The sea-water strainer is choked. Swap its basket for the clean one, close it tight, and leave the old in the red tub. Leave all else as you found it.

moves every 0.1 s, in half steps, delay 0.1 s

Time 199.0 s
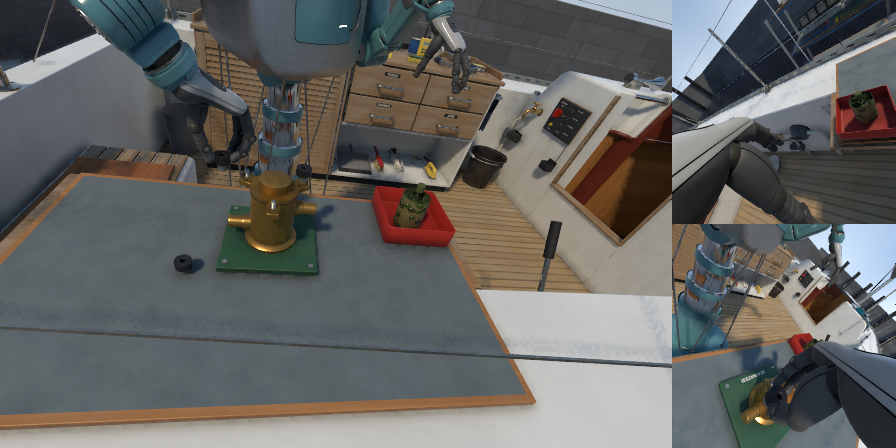C539 R463566362500600500580500559019t514530624i524564625m506564625e391494383 L572544458500600500426500568096t515512623i521394624m504394625e534546522

R533480522502426500500
R531486518500430500500
R524498513500450500500
R515512508500478500500
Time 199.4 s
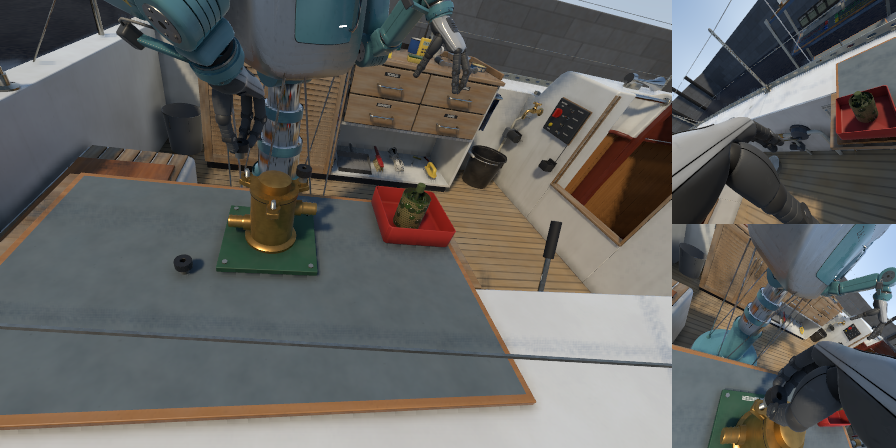C539 R469562367500600500537500593019t514530624i524564625m506564625e404504378 L572544458500600500426500568096t515512623i521394624m504394625e534546522

R507516505
Rt502513497i499493498m500493498
hold
Rt502513496
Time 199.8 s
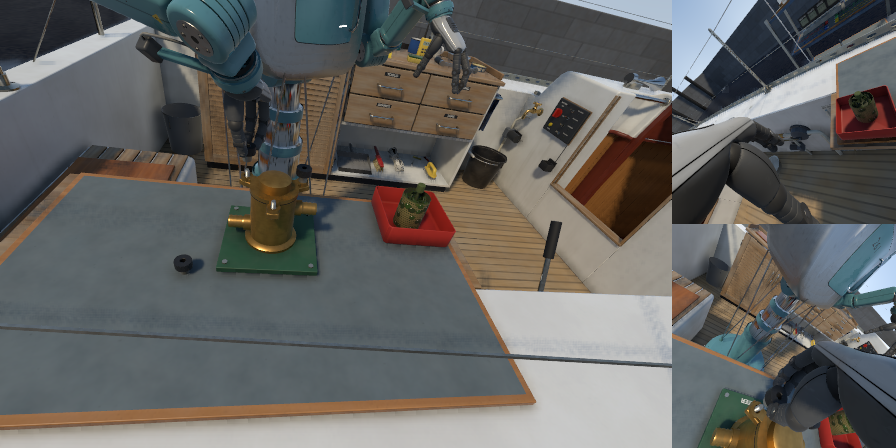C539 R471565368500600500528500596019t514530624i524564625m507564625e408507377 L572544458500600500426500568096t515512623i521394624m504394625e534546522

hold
R500504498
R502508498
R504510500
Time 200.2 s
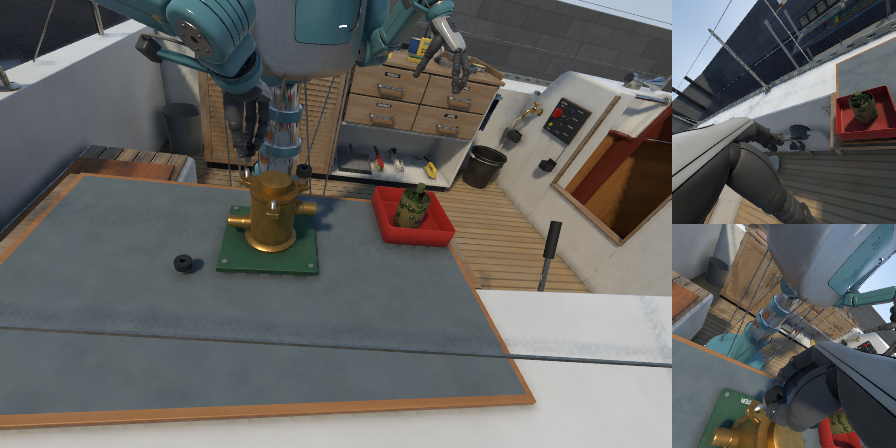C539 R471565368500600500528500596019t514530624i524564625m507564625e408508377 L572544458500600500426500568096t515512623i521394624m504394625e534546522

R502510500
R502512500
R500512500
R500512500
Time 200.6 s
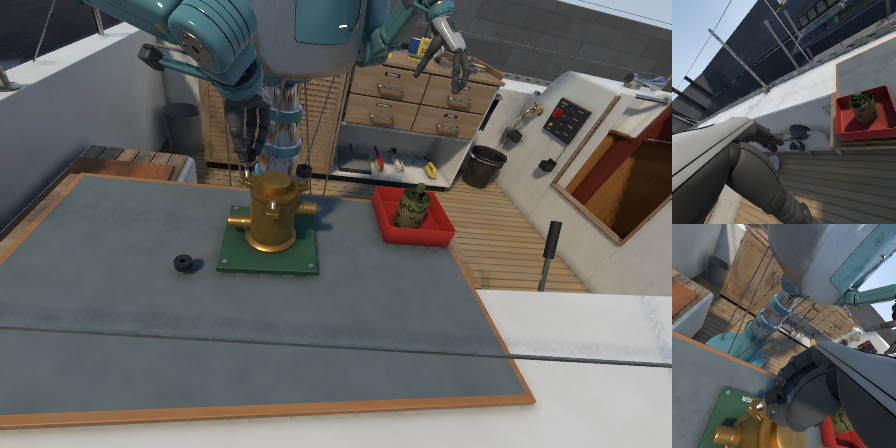C539 R471567368500600500528500596019t514530624i524564625m507564625e408509378 L572544458500600500426500568096t515512623i521394624m504394625e534546522

R500512500
R500510500
R500510500
R500510500
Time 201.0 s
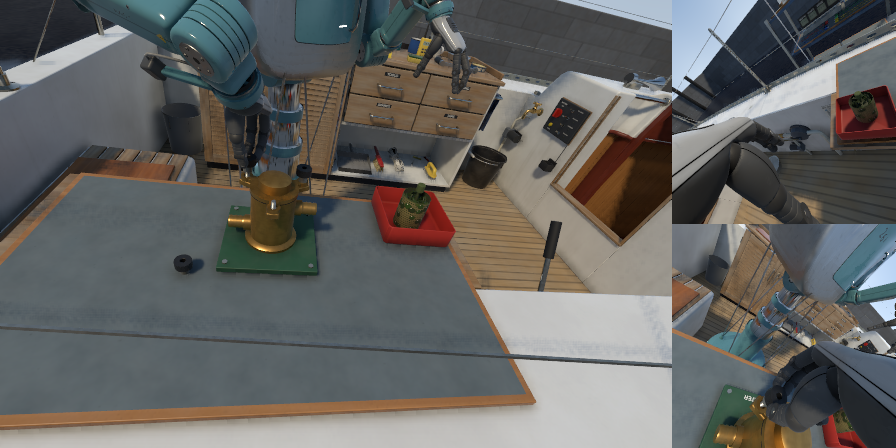C539 R471570368500600500528500596019t514530624i524564625m507564625e409510378 L572544458500600500426500568096t515512623i521394624m504394625e534546522

R500510500
R500510500
R500500500t502516495i498492498m499493497
Rt502517495m499492497
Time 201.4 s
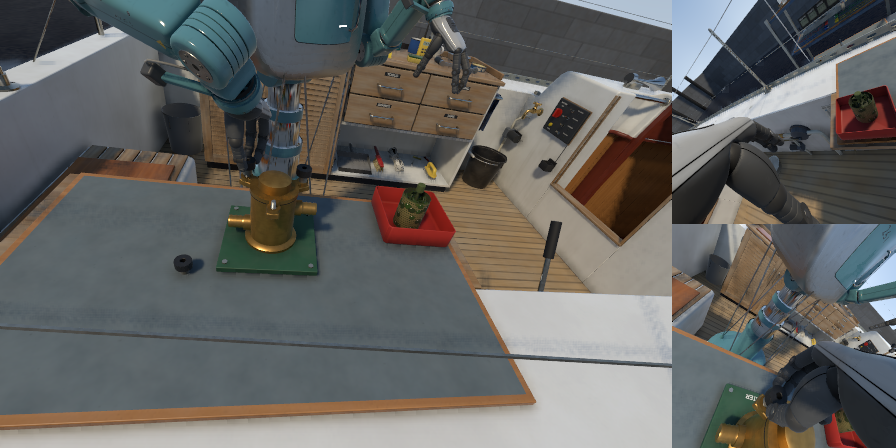C539 R471571368500600500528500596019t515529624i524564625m507564625e409511378 L572544458500600500426500568096t515512623i521394624m504394625e534546522

hold
hold
R502500500
hold
R502500500500506500500t502519494i498490497
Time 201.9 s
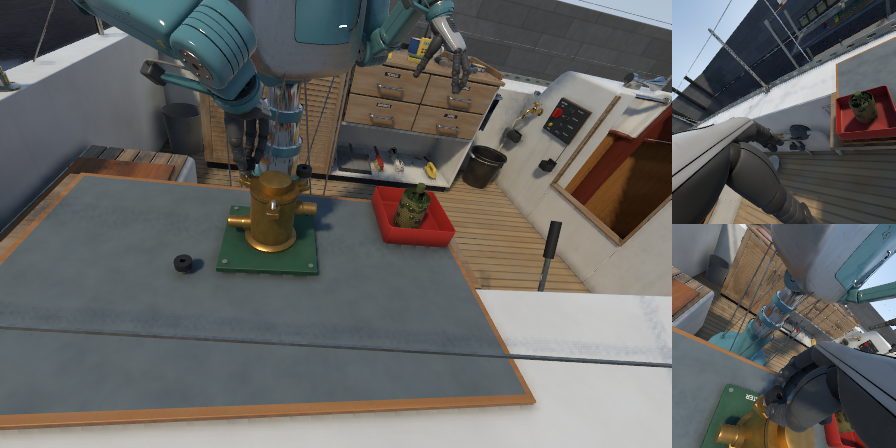C539 R471571368500600500528500596019t515529624i524564625m506563625e409510378 L572544458500600500426500568096t515512623i521394624m504394625e534546522

R502500502500542500500t502520494m500491497
R502500502498582500500
R500500500498602500500
R500502500500604498500
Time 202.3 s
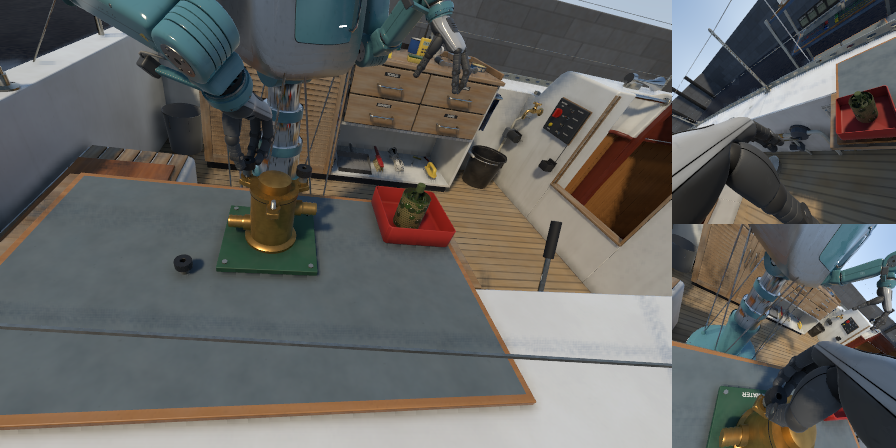C539 R471571368499600500556501583019t515529624i524564625m506563625e402508381 L572544458500600500426500568096t515512623i521394624m504394625e534546522

R502502500500602498500e434454534
R502500500500602500500e445472541
R502500502500600498500e454518566
R502502502500596498500e467562591
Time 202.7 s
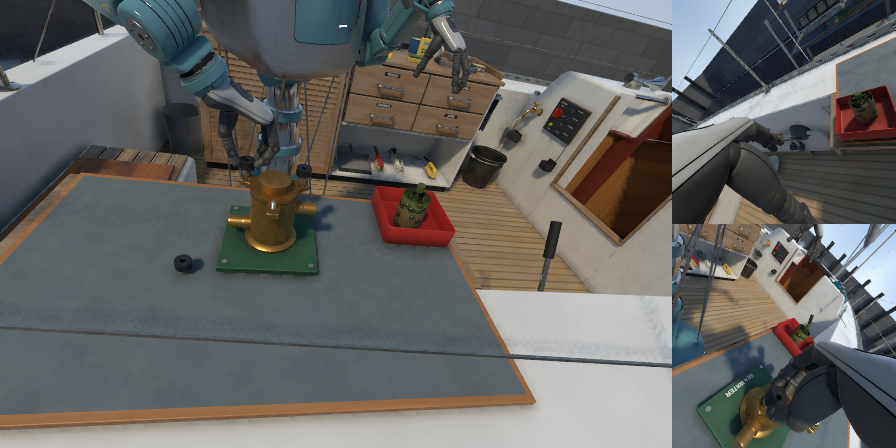C539 R471571368499600500598501522019t514529624i524563625m506563625e388498388 L572544458500600500426500568096t515512623i521394624m504394625e534546522

R502500500500598500500
R502500500498602500500e520618625
R504500498498606500500t504520494i499493498m500492497
R504500498498606500500
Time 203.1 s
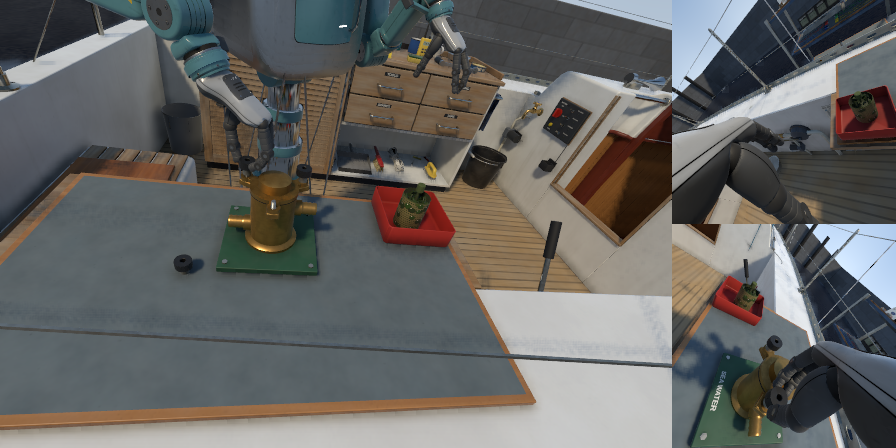C539 R471571368500600500588500452019t513529624i523563625m506563625e385516410 L572544458500600500426500568096t515512623i521394624m504394625e534546522

R504500498498606500500
R504500500500606500500
R504500500500604500500t504519495m500493497e624568555
R504498500500602500500t503516495i499494498m500494497e599544506
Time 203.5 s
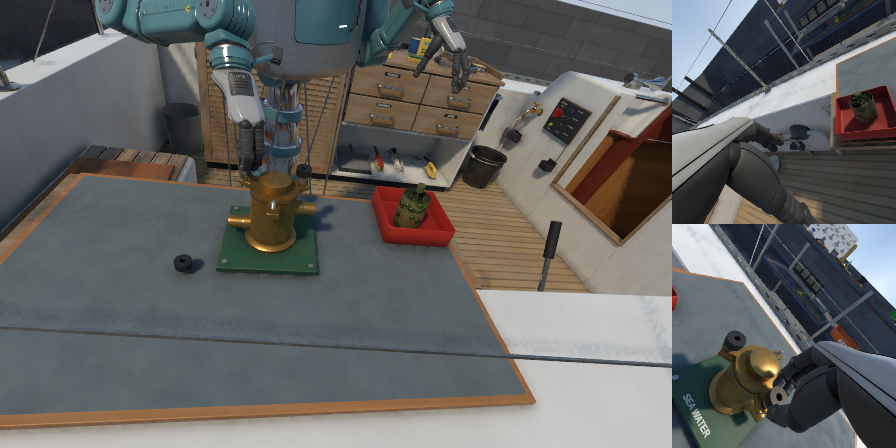C539 R471571368500600500528500404019t513529624i524563625m506563625e405538432 L572544458500600500426500568096t515512623i521394624m504394625e534547522

R504498500500574500500t501507499i500498500m500497499e562522482
R504498500500536502500t500499500i499500500m500499500
R502500502500498502500t501499500i500501500m500501500
R500502502500472502500t501499500i500502500m500501500
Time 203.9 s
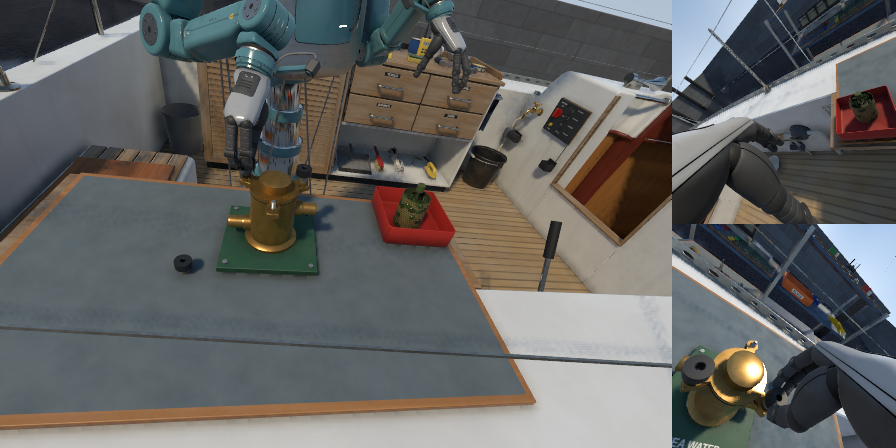C539 R471571368500600500476500403021t512528625i524564626m507564625e419544433 L572544458500600500426500568096t515512623i521394624m504394625e534546522

R498502500500440500500t501498500i500502500m500502500
R500502500500410500500t500496500i500504500m500505500e386442456
R500500500500392500500t501494500i500506500m500507500
R500502500502388500500t502497500m500505500
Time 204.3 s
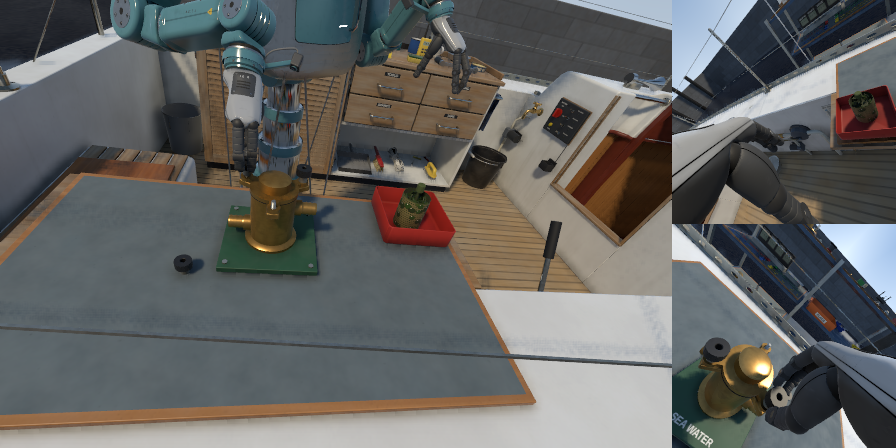C539 R471571368500600500517500401027t513525625i524567625m506567625e404537428 L572545458500600500426500568096t515512623i521394624m504394625e534546522

R500500500502388500500m500502500
R500500500500388500500
R500500500500402500500
R500500498502420500500
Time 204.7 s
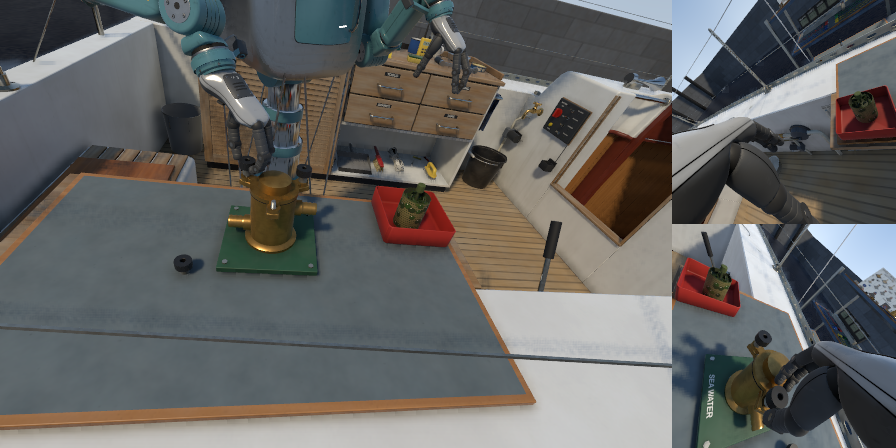C539 R471572369499600500584500446035t515522625i524571626m506572625e384511406 L572544458500600500426500568096t515512623i521394624m504394625e534547522

R498500500502428500500
R500500500502438500500e554382397
R502500498500450500500e552428433
R499500494500456500500e520496481
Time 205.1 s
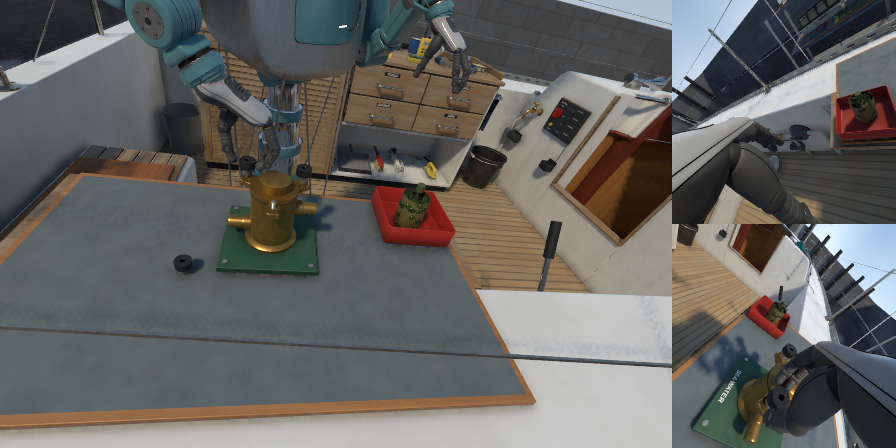C539 R471572369500600500600500498035t515522625i524571626m506572625e389484381 L572544458500600500426500568096t515512623i521394624m504394625e534547522

R498498496500456500500
R500498502502456498500
R500500502500446500500
R500502502500422500500
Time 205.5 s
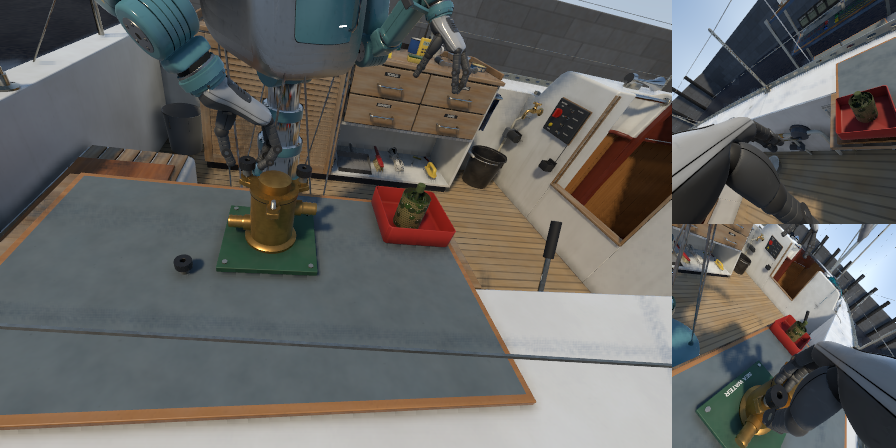C539 R471571368500600500596500529035t515522625i524571626m506572625e391488381 L571544458500600500426500568096t515512623i521394624m504394625e534546522

R502500502500404500500
R502500502500394502500
R502500500500400502500t500505500i500496500m500496500
R500498498500434502500t500506500i500494500m500495500
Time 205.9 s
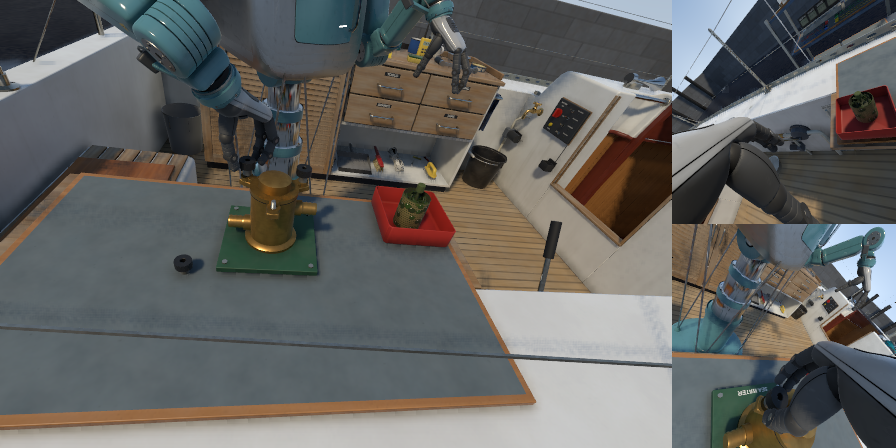C539 R471572368500600500558500582035t515522625i524571626m506572625e401504379 L572544458500600500426500568096t515512623i521394624m504394625e534546522

R498498498500468502500t500506500m500495500
Rt500505500i500494500m500494500
R500502500t500502500i500499500m500499500
R500502500500500500500t501509497i499496498m500497498
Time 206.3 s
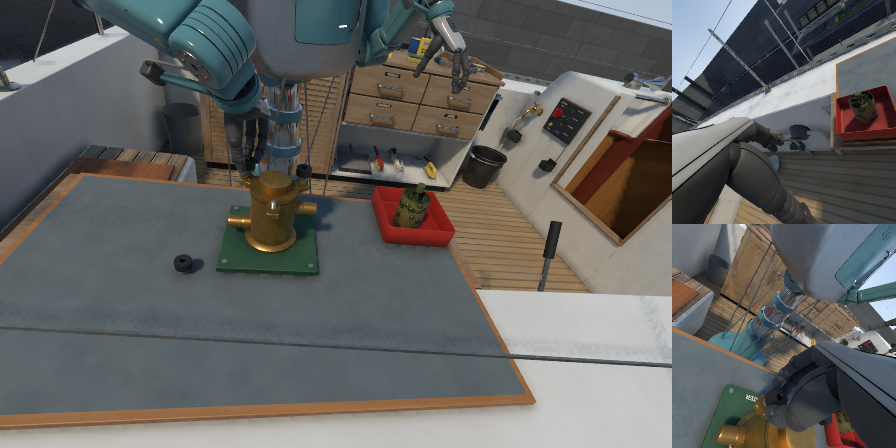C539 R471571368500600500528500596023t515527625i524565626m506566626e409508377 L572544458500600500426500568096t515512623i521394624m504394625e534546522

Rt502517494i498493497m500494496
Rt502520493i498490497m499492496
R500500502500512500500
R500500502498552500500m500492497
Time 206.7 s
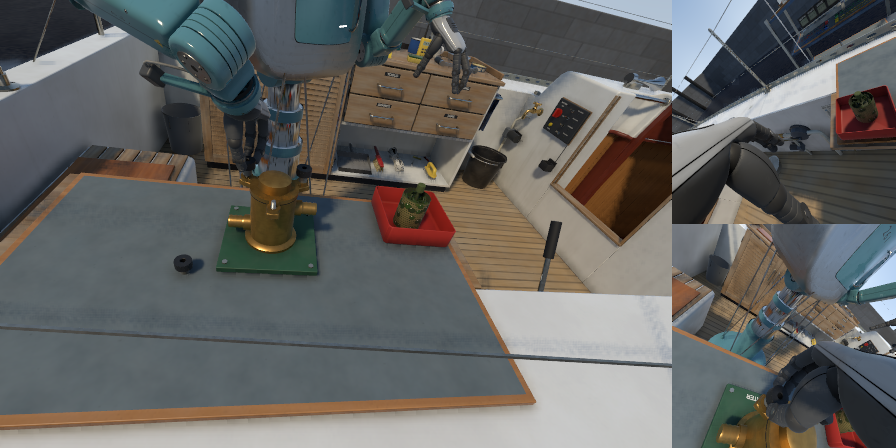C539 R471572368500600500529500596019t515530624i523564625m506564624e409508377 L572544458500600500426500568096t515512623i521394624m504394625e534546522

R500500502498586500500
R500500502500602500500
R500500500500600498500
R500500500500592498500e456410499
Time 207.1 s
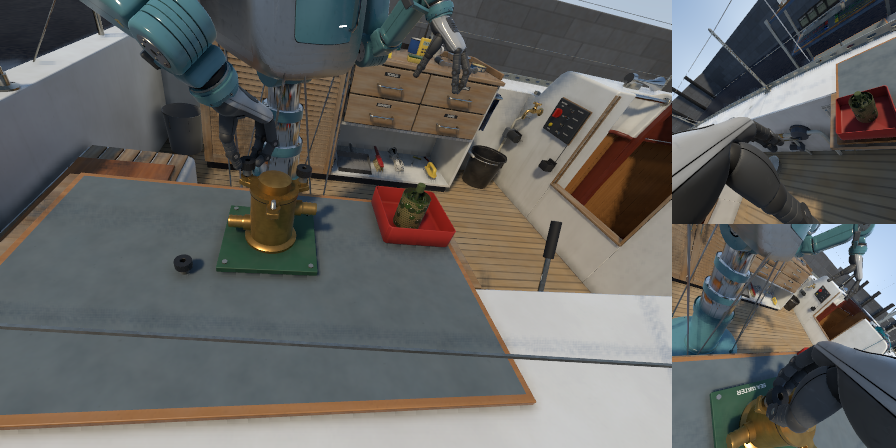C539 R471572368499600500579501561019t514530624i523564625m507564624e397501381 L572544458500600500426500568096t515512623i521394624m504394625e534546522

R498500498498584500500
R500500498500568500500e515394462
R502500498500546498500
R500500500500532498500
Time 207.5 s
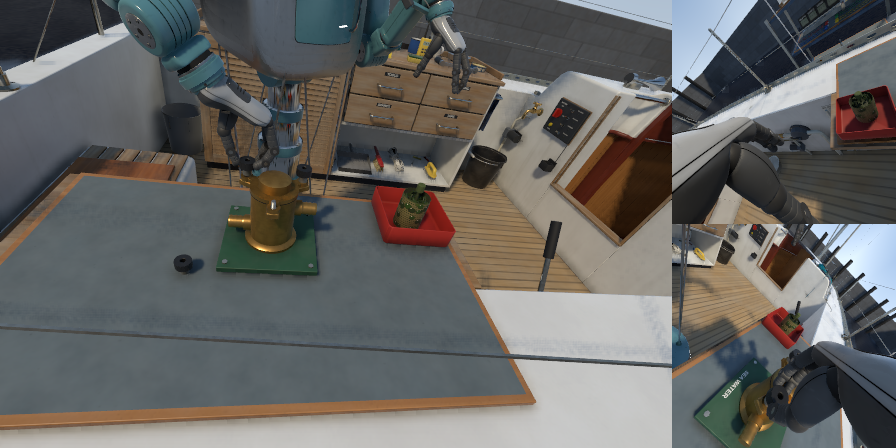C539 R471572368499600500600501510019t515530624i524565625m507565624e393480377 L572544458500600500426500568096t515512623i521394624m504394625e534547522

R500500500500528500500
R500498500500528500500
R500500500500530500500
R502500500500530500500
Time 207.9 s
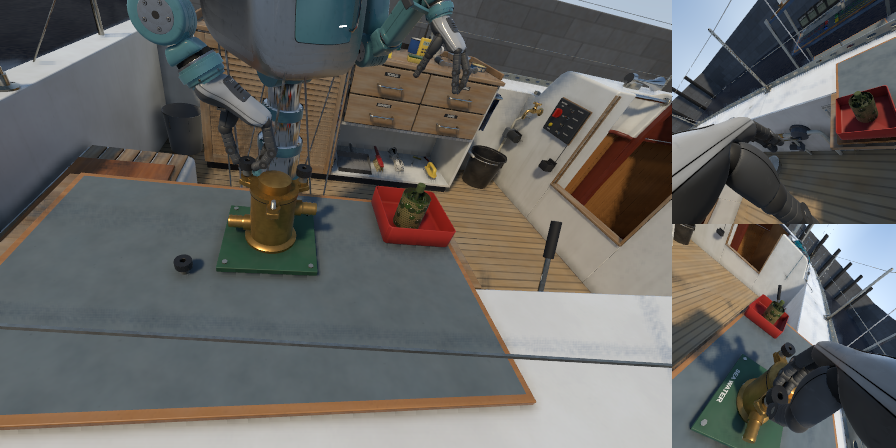C539 R471572368500600500599500489019t515530623i524565625m507565624e396473375 L572545458500600500426500568096t515512623i521394624m504394625e534546522

R500500500500536500500
R500500500500548500500
R502498498500558500500
R502498498500564500500
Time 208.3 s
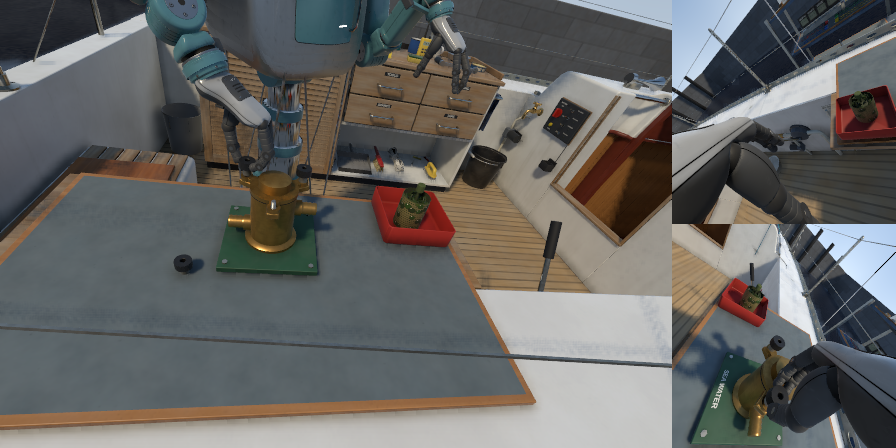C539 R471572368500600500591501460019t515530624i524565625m507565624e394475375 L572544458500600500426500568096t515512623i521394624m504394625e534546522

R502498498500580498500
R502498498500594498500
R502498498498602500500
R502498498498604502500
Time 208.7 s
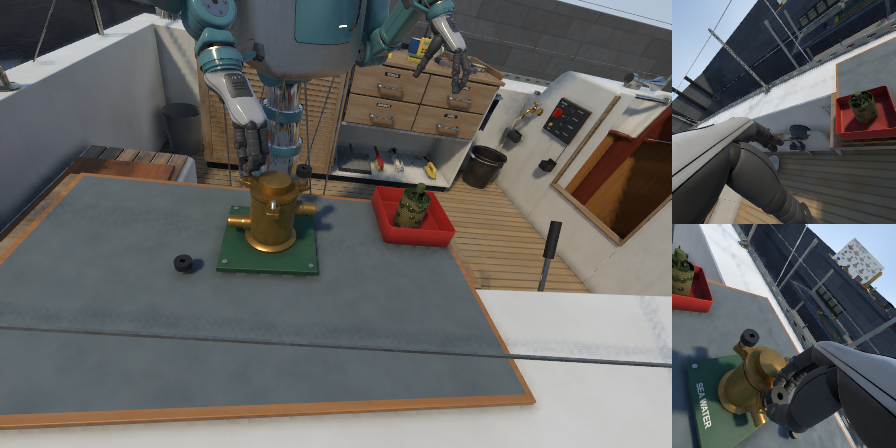C539 R471572368501600500551500414019t515530624i524564625m507564624e394486378 L572544458500600500426500568096t515512623i521394624m504394625e534546522

R500498498500604500500
R500498498500598500500t502514496i499493498m499494498e559614533
R500498498500566502500t501505499i500497499m500498499
R500498500500526502500t500499500i500501500m500501500
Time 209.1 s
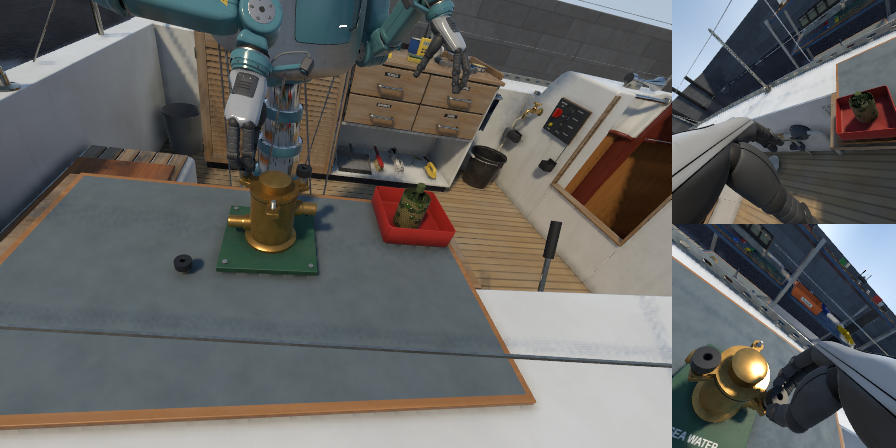C539 R471572368501600500482500402020t514529624i524564625m506564624e401513385 L572544458500600500426500568096t515512623i521394624m504394625e534546522

R500498500500494500500t500499500i500502500m501501500
R500500500500468500500t500499500i500502500m500502500
R500502498500432502500t500499500i500502500m500502500
R500502498500404502500t500496500i500504500m500504500
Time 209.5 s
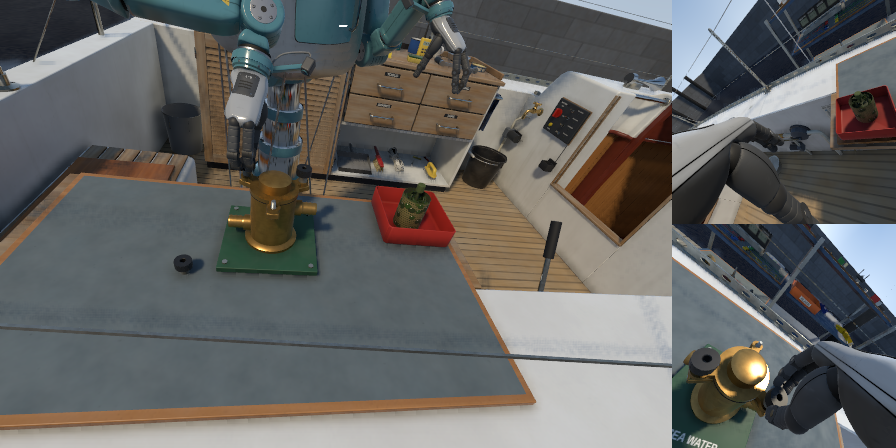C539 R471572368500600500493500400025t514527624i524566625m507567625e402513385 L572544458500600500426500568096t515512623i521394624m504394625e534546522

R498500500500390500500
R498500502502388500500t500498499m500502500
R498502502502388500500
R498502502502392500500t500499500i500501500m500501500
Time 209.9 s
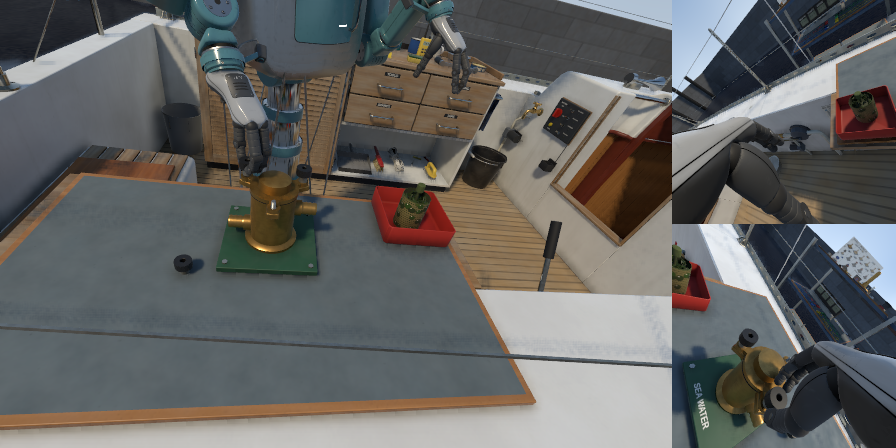C539 R471572368499600500566500425032t515523624i524570625m507570625e394487378 L572544458500600500426500568096t515512623i521394624m504394625e534546522

R498500500502420500500
R498498498502452500500i500501500
R500500500500468500500
R500500500500472500500
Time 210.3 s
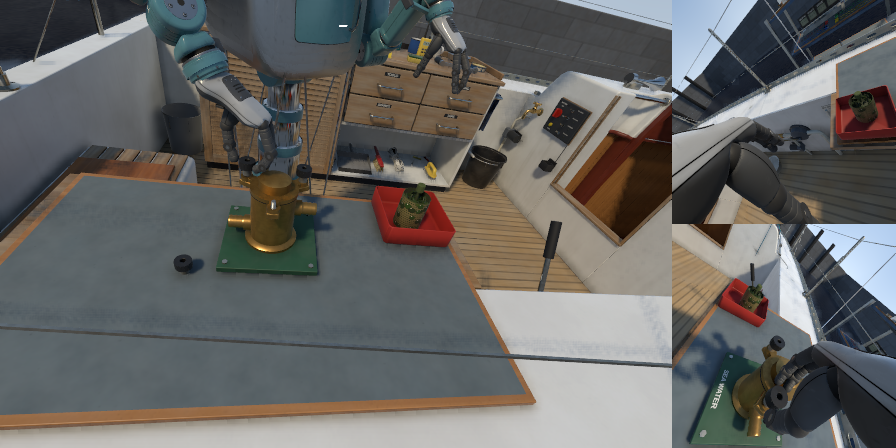C539 R471572368499600500595501468033t514522624i524571625m507571625e394475376 L572545458500600500426500568096t515512623i521394624m504394625e534546522

R500500500502474500500
R500500498500472500500
R498502500500472500500
R500500500500472500500
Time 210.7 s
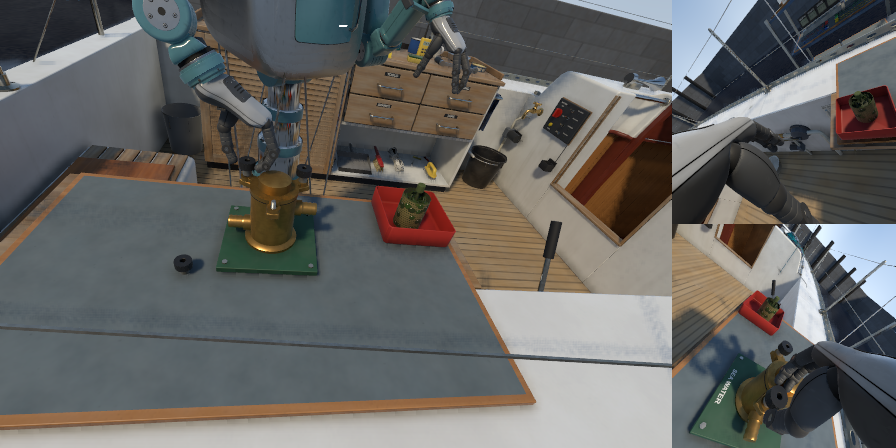C539 R471572368500600500599500488034t514522624i524571625m507571625e395475375 L572544458500600500426500568096t515512623i521394624m504394625e534546522

R500500500500470500500
R500500500500466500500
R500500502500466500500
R500500502500466500500
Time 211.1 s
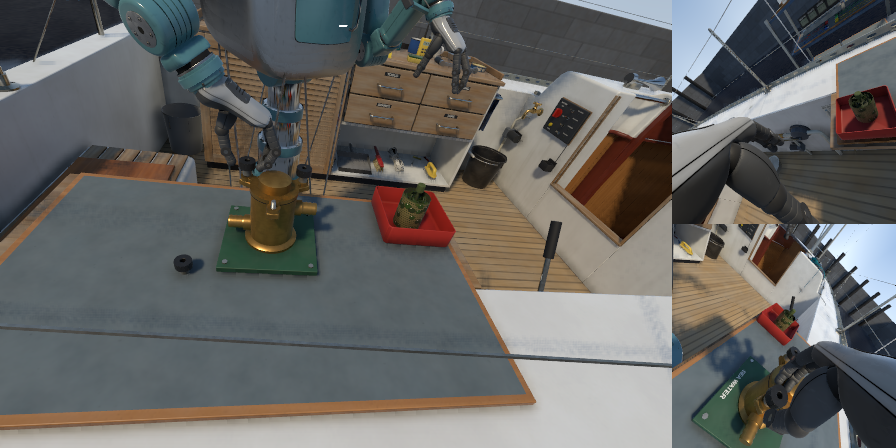C539 R471572368500600500599500510034t514522624i524571625m507571625e394477376 L572544458500600500426500568096t515512623i521394624m504394625e534546522

R500500502500466500500
R502498500500468500500e495540511
R500500500500456500500
R498502500500428500500
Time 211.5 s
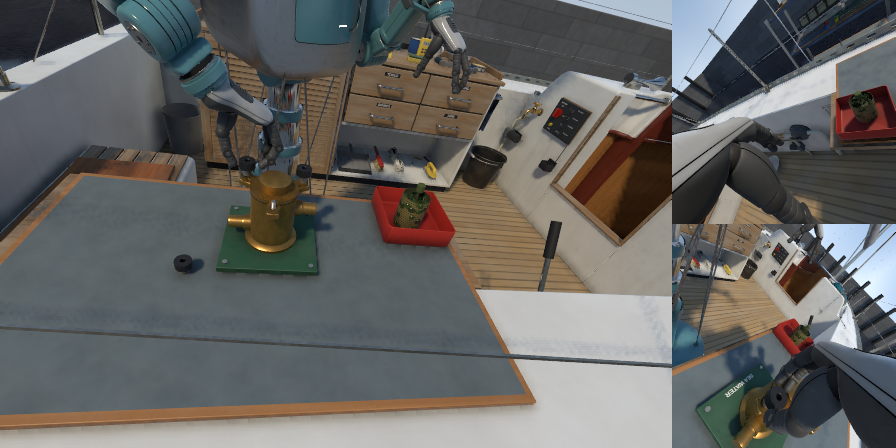C539 R471572368500600500594500535034t514522624i524571625m507571625e394484377 L572545458500600500426500568096t515512623i521394624m504394625e534546522

R500500500500404500500
R500500500500392502500
R502500500500400502500t501503500i500497500m500497500
R502500498500434502500t501504500i500496500m500496500
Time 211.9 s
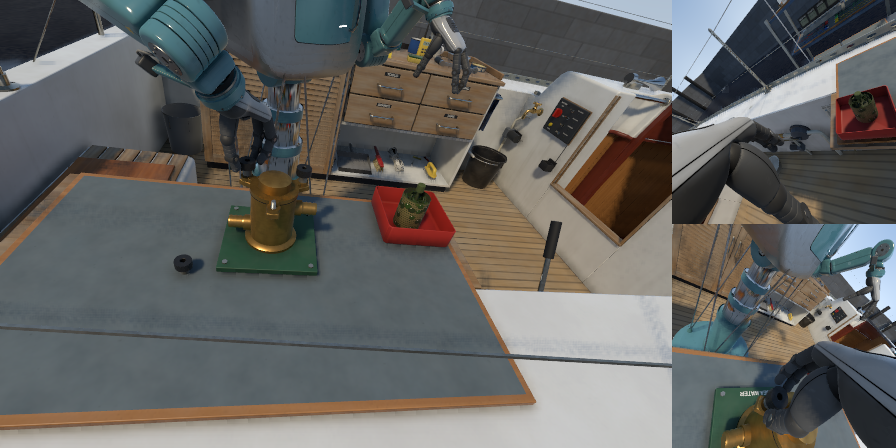C539 R471572368501600500550499587033t514522624i524571625m507571625e401502378 L572544458500600500426500568096t515512623i521394624m504394625e534546522

R498500498498468502500i500496500
R496500500498488502500t500503500i500496500m500496500
Rt500503500i500496500m500496500
Ri500496500m500496500
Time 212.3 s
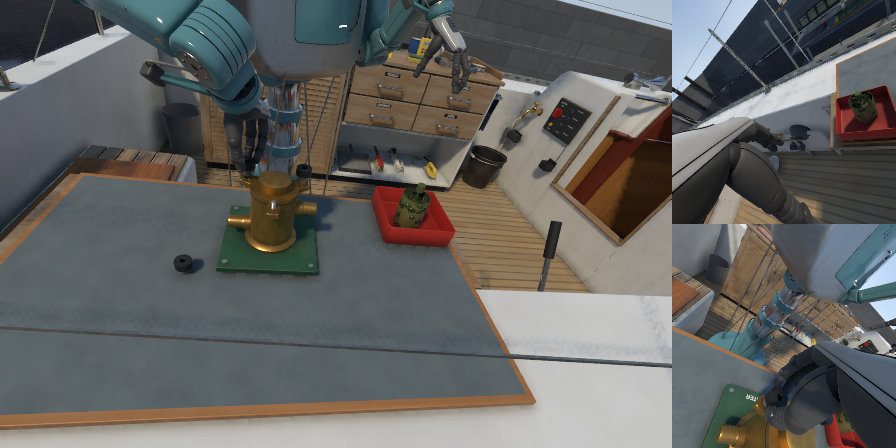C539 R471571368500600500528500596024t515526624i524566625m507566625e408507376 L572544458500600500426500568096t515512623i521394624m504394625e534546522

Rt500503500i499499500m500499500
R500502500500512500500t501511497i499495498m499496498
R500502500500552500500t502519494i499492497m499493497
R500502500500586500500t502519494i499492497
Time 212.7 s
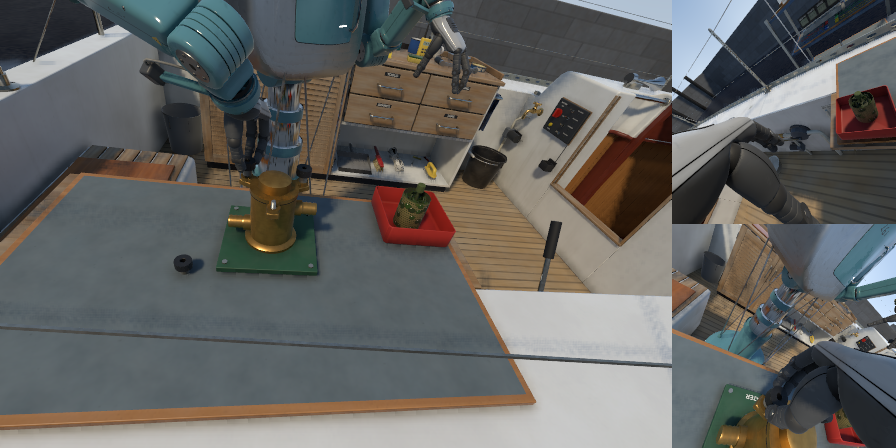C539 R471572368500600500536500593021t515528624i524564625m506564624e408507377 L572545458500600500426500568096t515512623i521394624m504394625e534546522

R500500500500600500500t502519494i498490497m500492497e429424513
R500500500500600498500
R500500500500590498500
R500500500498580500500
